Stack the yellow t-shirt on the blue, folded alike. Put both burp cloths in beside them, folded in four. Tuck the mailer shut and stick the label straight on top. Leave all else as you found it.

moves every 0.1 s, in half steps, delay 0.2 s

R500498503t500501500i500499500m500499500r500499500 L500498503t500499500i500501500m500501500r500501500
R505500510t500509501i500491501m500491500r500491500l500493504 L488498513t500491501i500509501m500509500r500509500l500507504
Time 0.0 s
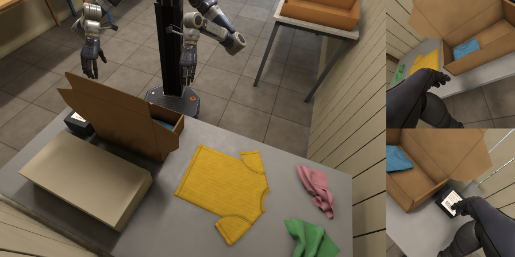C554 R396668453500600500484500401096t515488623i521606624m504606625r487607622l472604602e357662527 L498671449500600500515500599096t515512623i521394624m504394625r487393622l472396602e562661503

R514502520t500512501i500487501m500488500r500488500l500491505 L471500533t500488501i500513501m500512500r500512500l500509505
R518504527t500515501i500487501m500488500r500488500l501491504 L459500546t500485501i500513501m500512500r500512500l501509504
R519504530t500513500i500488500m500488500r500488500l501490504 L456500549t500487500i500512500m500512500r500512500l501510504
R519502530t500512500i500489500m500488500r500488500l500492502 L457500548t500488500i500511500m500512500r500512500l500508502
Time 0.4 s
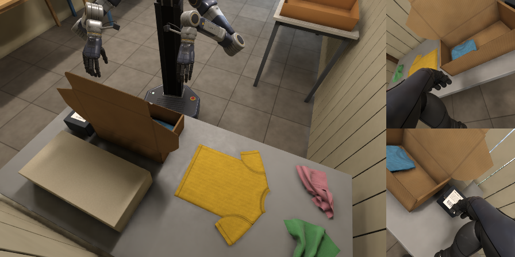C554 R399669457500600500484500401078t515501624i521592626m504594625r488595622l472595607e357663528 L492671455500600500515500599078t515499624i521408626m504406625r488405622l472405607e560662500

R520502529t500513500i500490500m500488500r500488500l500486501 L457500548t500487500i500510500m500512500r500512500l500513501e474490466
R520504529t500512500i500489500m500488500r500488500l500488500 L457500548t500488500i500511500m500512500r500512500l500512500e482468457
R520504529t500510500i500489500m500488500r500488500l500489500 L457500548t500500499i500501500m500501500r500506500l500506500e482456449
R519504530t500502500i500497500m500499500r500494500l500495500 L457500548t500491498i500506499m500503499r500506500l500505500e476450443
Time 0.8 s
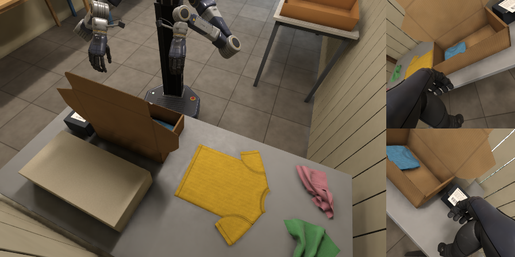C554 R403670463500600500484500401047t515517625i521578626m504579625r488579622l473580609e359665529 L482671466500600500515500599047t515483625i521422626m504421625r488421622l473420609e554659493

R520504531t501514497i500491498m500496499r500496500l500496500 L457498548t500498500i500504500m500505500e466446442
R519502530t500501500i500498500m500499500 L457500548t500497501i500505500m500505500e456446444
R520502529t501510498i500492499m500494499 L457500548t500502501i500501500m500501500e443446446
R515502522t499496501i500502500m500498500 L471500536t501487498i500507499m500503500e455460463
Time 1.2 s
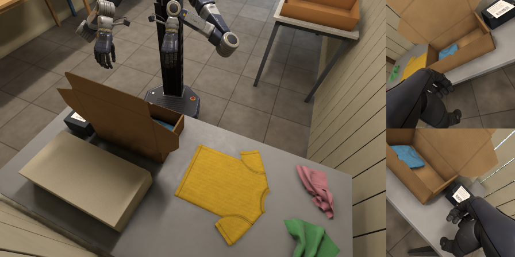C554 R407671470500600500484500401030t515526624i521569625m504572625r488571622l472573609e360667530 L471671477500600500515500599038t515480624i521427625m504426625r488427622l473425609e546647480

Ri500502500 L488498516t500498500i500501500m500501500
R503500503 L499498504t500491498i500504499m500503499
Lt499506501i500497500m499500500
Lm500500501
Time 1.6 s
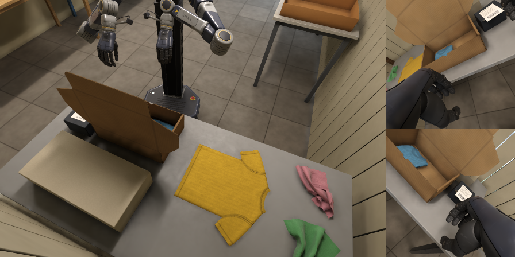C554 R409671472500600500484500401032t515524624i521570625m504570625r488571622l472573609e360668530 L469671480500600500515500599027t515472623i521431625m504428625r488427622l473425609e540642475

Lt500506501m500499501
R500498503
hold
hold
hold
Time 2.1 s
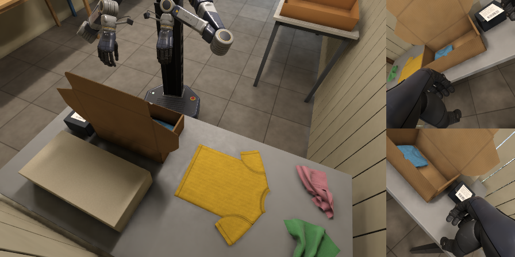C554 R409671472500600500484500401032t515523624i521570625m504570625r488571622l472573609e360668530 L469671480500600500515500599036t515479624i521428625m504427626r488427622l473425609e540642475

R500498503 B501502500
B503506499
B505511497
B508517496
L504500501 B511524495
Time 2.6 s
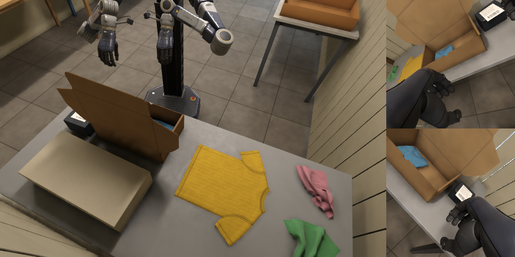C554 R410671471500600500484500401032t515523624i521570625m504570625r488571622l472573609e363668529 L470671479500600500516500599036t515479624i521428625m504427626r488427622l473425609e542642473

B514529493
B517534492
B519538491
B520542490
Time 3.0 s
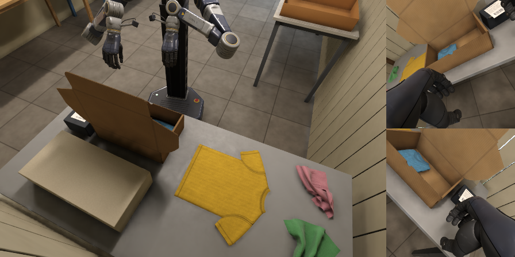C554 R420671464500600500482500402032t515523624i521570625m504570625r488571622l472573609e373668523 L480671471500600500518500598036t515479624i521428625m504427626r488427622l473425609e551642464

B522547489
B525551489
B527554488
B528557487
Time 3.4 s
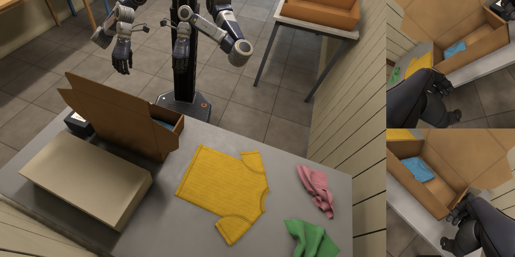C554 R433671454500600500479500402032t515523624i521570625m504570625r488571622l472573609e390668513 L493671460500600500520500598036t515479624i521428625m504427626r488427622l473425609e566642448

B529559486
B530561486
B530563486
B531564486
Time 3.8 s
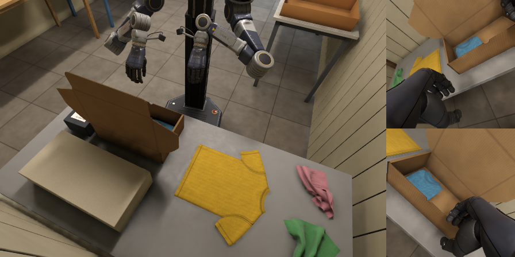C554 R454671436500600500475500403032t515523624i521570625m504570625r488571622l472573609e412668499 L514671439500600500525500597036t515479624i521428625m504427626r488427622l473425609e585642426

B531564485
B531564485
B531563485
B531562486
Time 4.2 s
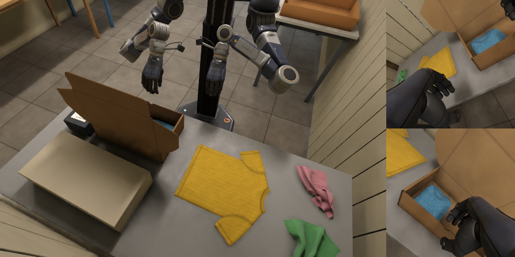C554 R472671421500600500471500404032t515523624i521570625m504570625r488571622l472573609e435668484 L532671421500600500529500596036t515479624i521428625m504427626r488427622l473425609e604642403

B530560486
B528558487
B527556487
B526553488
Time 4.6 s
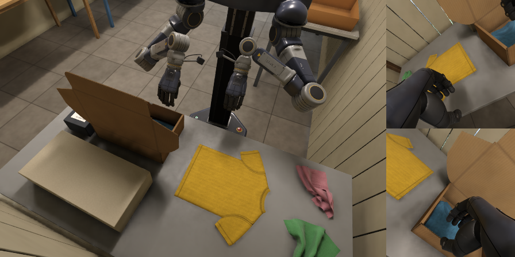C554 R492671401500600500466500406032t515523624i521570625m504570625r488571622l472573609e456668467 L553671398500600500534500594036t515479624i521428625m504427626r488427622l473425609e622642379

B524549489
B522545490
B520541490
B517537491
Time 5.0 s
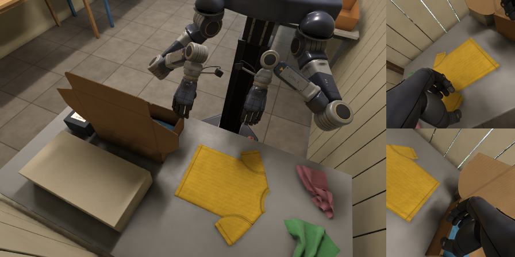C554 R505671387500600500463500407032t515523624i521570625m504570625r488571622l472573609e472668453 L565671382500600500536500593036t515479624i521428625m504427626r488427622l473425609e635642359

B515532493
B513526494
B510520495
B507515497
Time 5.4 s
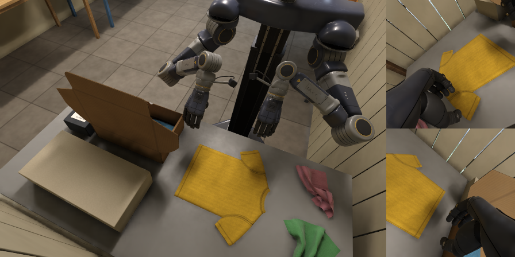C554 R515671376500600500461500408032t515523624i521570625m504570625r488571622l472573609e483668444 L575671370500600500539500592036t515479624i521428625m504427626r488427622l473425609e643642346

B504510498
hold
hold
hold
